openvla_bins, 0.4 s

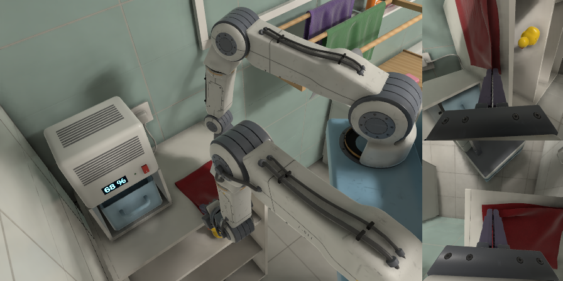R 97 124 1074, 31 76 57, -81 53 -26, 2. L -22 212 1003, -35 4 94, 46 88 14, 2. Camera 1737, -12 -70 -71

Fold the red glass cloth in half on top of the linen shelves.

128 128 128 128 130 126 47 128 128 128 128 128 128 9
